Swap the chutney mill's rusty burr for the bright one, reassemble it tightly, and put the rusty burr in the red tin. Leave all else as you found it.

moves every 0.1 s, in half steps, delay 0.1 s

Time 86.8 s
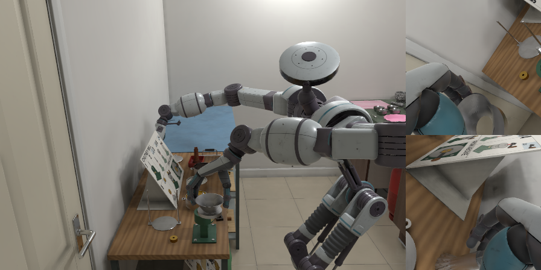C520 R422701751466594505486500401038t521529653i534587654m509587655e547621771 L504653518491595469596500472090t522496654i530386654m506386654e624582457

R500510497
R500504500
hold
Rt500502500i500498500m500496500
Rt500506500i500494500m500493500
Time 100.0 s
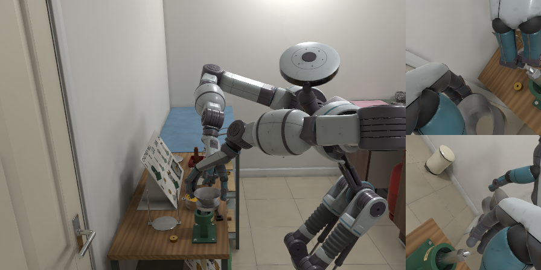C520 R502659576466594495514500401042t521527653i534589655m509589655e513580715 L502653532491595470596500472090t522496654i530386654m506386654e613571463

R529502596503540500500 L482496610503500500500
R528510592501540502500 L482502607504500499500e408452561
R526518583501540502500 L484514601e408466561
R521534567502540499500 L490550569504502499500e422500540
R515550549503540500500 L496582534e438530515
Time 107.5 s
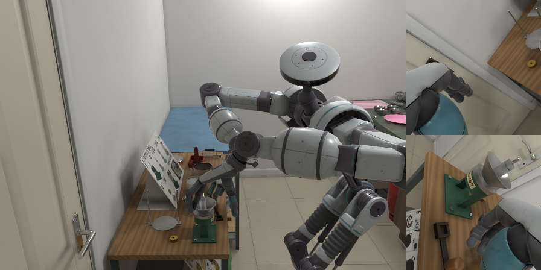C520 R512699608472594521440500420042t521527653i534589655m509589655e510609722 L507650499493596475596500472119t522513651i530370653m506370655e637597454

hold
L498500501
hold
hold
hold
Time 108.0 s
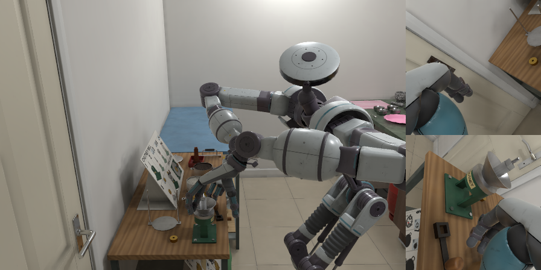C520 R512699608472594521440500420042t521527653i534589655m509589655e510609722 L507650497493596474596500472119t522513651i530370653m506370655e638598453

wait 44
R500514500
R499528498500498500500
R499546498
R497552500e497534492
R498546501e497526492
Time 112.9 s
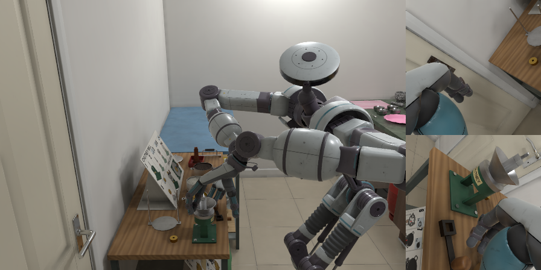C520 R512705608472594521441500419042t521527653i534589655m509589655e510612722 L507650497493596474596500472119t522513651i530370653m506370655e638598453

R500530500
R502514499
hold
hold
Rt500503500i500498500m500498500
R500502500t500506500i500494500m500495500
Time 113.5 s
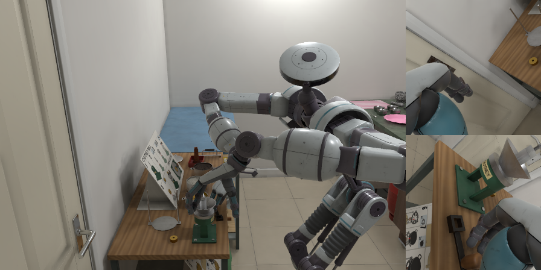C520 R512711608472594521441500419042t521527653i534589655m509589655e509617720 L507650497493596474596500472119t522513651i530370653m506370655e638598453

Rm500495500
Rt500505500i500494500m500495500
Rt500504500i500494500m500495500
Rt500504500i500494500m500495500
Rt500504500i500494500m500495500
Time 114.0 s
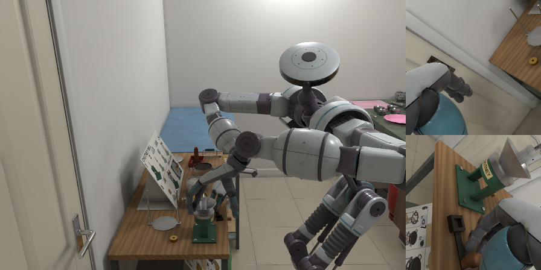C520 R512711608472594521441500419026t521535653i534580655m509582655e509617721 L507650497493596474596500472119t522513651i530370653m506370655e638598453

Rt500504500i500494500m500495500
Rt500505500i500494500m500495500
Rt499500500i500495500m500495500
Rt500505499i499497499m500498499
Rt501514496i499494497m500495497
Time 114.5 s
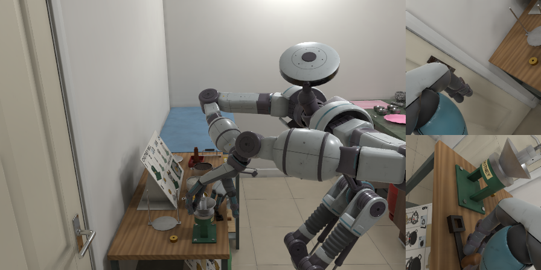C520 R512711608472594520441500419017t521537654i534573655m509576655e509617721 L507650497493596474596500472119t522513651i530370653m506370655e638598453

Rt502524492i498491496m500492495
Rt503524492i498490496m499490495
Rt503523492i498488496m499489495
hold
Rt502520494i498490497m500490496
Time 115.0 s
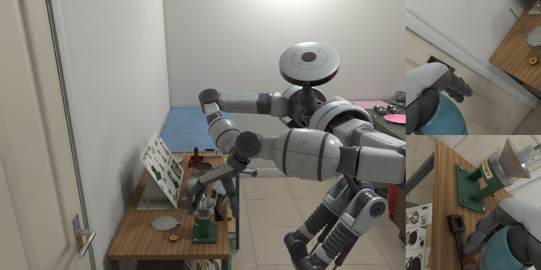C520 R512711608472594520441500419013t521540653i534572654m509576654e509617721 L507650497493596474596500472119t522513651i530370653m506370655e638598453

Rt502515496i498493498m500492497
R500502500
Rt502516495
hold
Rt502517495i498492497m500491497
Rt502516495
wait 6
R500488500
R500470500
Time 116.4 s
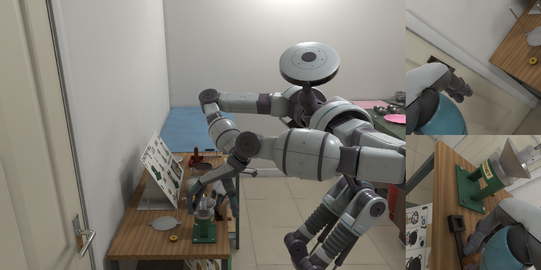C520 R512711608472594520441500419014t521540653i533572654m509576655e509617721 L507650497493596474596500472119t522513651i530370653m506370655e638598453

R499440498e503458508
R500414500e506432511
R499392498t503519494m499490496e510416513
R500382500t503521493i498490496m499489495e515414516
R497378500t503523492i498489496m499488495e520414520
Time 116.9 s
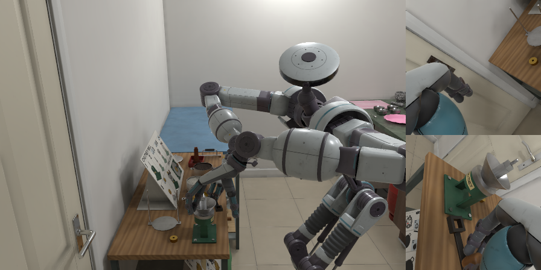C520 R512692607472594520441500419014t521540653i534572654m509576655e511601724 L507650497493596474596499472119t522513651i530370653m506370655e638598453

R498380501e524416514
R498378497505506496500e522406498
R497382492512510493500e517404479
R484392469517516489500e506408442
R472410441519518488500e494418411
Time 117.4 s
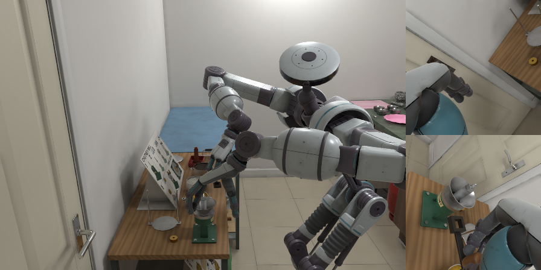C520 R511665608475594524439503421013t522540653i534572654m508576654e516583724 L507650497493596474596499472119t522513651i530370653m506370655e638598453

R458444413519518488500e481442378
R450476397517516489500e475470363
R451496394514514492500e476488364
R457500405512512493500
R469498430508508497500
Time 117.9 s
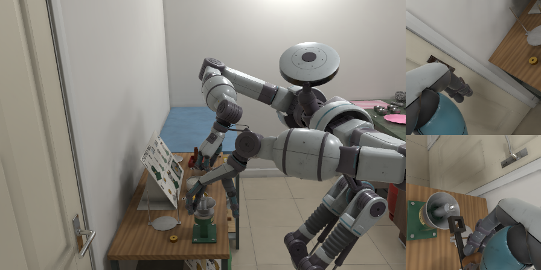C520 R502653588489591540429521432013t522541653i534572654m508576654e511571696 L507650497493596474596499472119t522513651i530370653m506370655e638598453

R480500457504504499500
R489500483
R496500495500500500500
hold
hold
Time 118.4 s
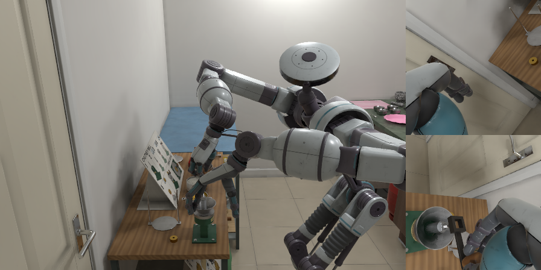C520 R497653578493589545427526436013t522541653i534572654m508576654e509572683 L507650497493596474596499472119t522513651i530370653m506370655e638598453

R500500500498500501500
hold
hold
hold
hold
hold
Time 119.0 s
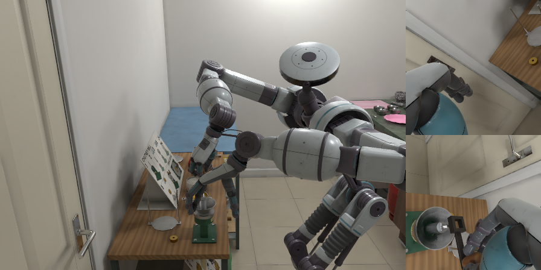C520 R497653578493589544427525436013t522541653i534572654m508576654e509572683 L507650497493596474596500472119t522513651i530370653m506370655e638598453

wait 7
R498506501499496498500
R498514501495494496500
R497526502492492496500
R497534502492492496500e492526522
R494538499495494496500e493522511
R492530496
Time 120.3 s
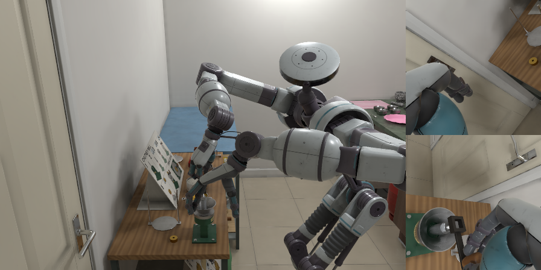C520 R497657578493591540431524432013t522541653i534572654m508576654e508576687 L507650497493596474596500472119t522513651i530370653m506370655e638598453

R494522495
R499514498
R507510502
R514506505
R515502506
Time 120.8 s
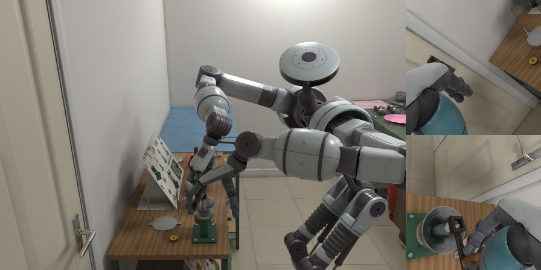C520 R496663578493592539432524431013t522540653i534572654m508576654e507579687 L507650497493596474596500472119t522513651i530370653m506370655e638598453

R513502510
R510506513495500504500
R508508514491500507500
R505510514486500511500t500522493
R505512514483500513500
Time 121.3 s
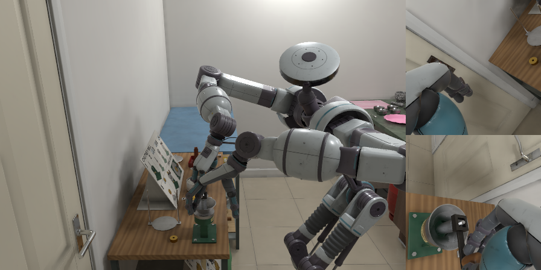C520 R499664579490593536431520430013t523541653i534573654m508575654e507580690 L507650497493596474596500472119t522513651i530370653m506370655e638598453

R504516512479500516500
R502516509481500515500e500514530
R498516504489500511500
R496512498496500508500
R498510494502500503500
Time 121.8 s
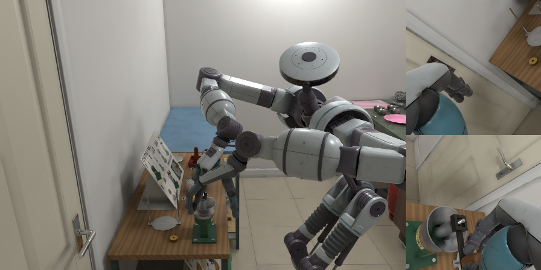C520 R499667581479595522430501428013t523541653i534573654m508575655e507583697 L507650497493596474596500472119t522513651i530370653m506370655e638598453

R498506494504500502500
hold
R500502500503500500500
R500500500
hold
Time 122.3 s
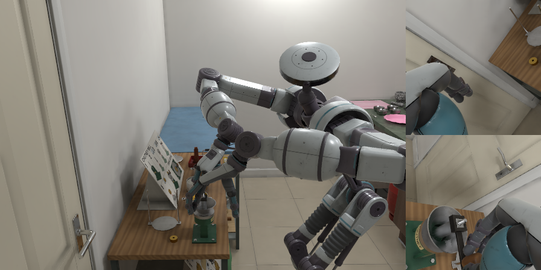C520 R499669580478595524430501429013t522540653i534572654m508575655e507584695 L507650497493596474596500472119t522513651i530370653m506370655e638598453

hold
hold
hold
hold
hold
hold
hold
hold
hold
hold
hold
Rt500522492i498490497m500488494
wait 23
Rt500520493i498491497m499490495
R500502500t500509498i499496499m500495498
Rt500499500i500501500m501500500
Rm500501500
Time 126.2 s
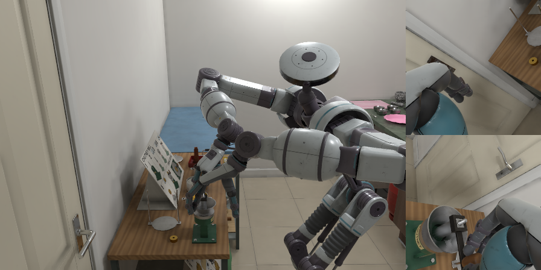C520 R499669580478594524430502429015t522539653i534572655m509576655e507584695 L507650497493596474596500472119t522513651i530370653m506370655e638598453

Ri500501500m500501500
Rt500500499i500501500m500501500
Rt500499500i500502500m500501500
Rt500495500i500507500m500505500
Rt500491500i500512500m500509499
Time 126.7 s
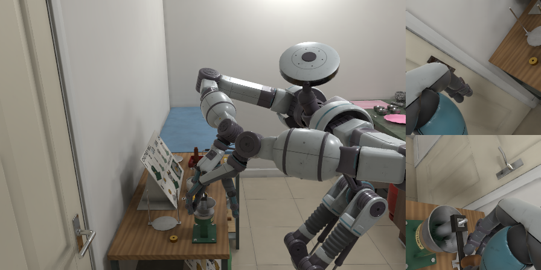C520 R499669580478594524430502429021t522536653i534576655m509579655e507584695 L507650497493596474596500472119t522513651i530370653m506370655e638598453

Rt500491500i500512500m500509500
Rt500495500m500505500
Rt500499500i500503500
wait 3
R500502500
hold
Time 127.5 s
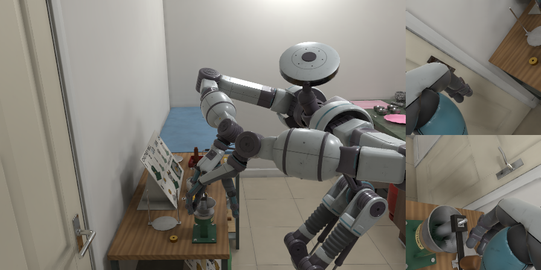C520 R499669580478594524430502429039t522528653i534587655m509587655e507584695 L507650497493596474596500472119t522513651i530370653m506370655e638598453

R500492500
R500476500
R496452498500498500500
R492434493499496498500e513466513
R478442482499484496500e511474514
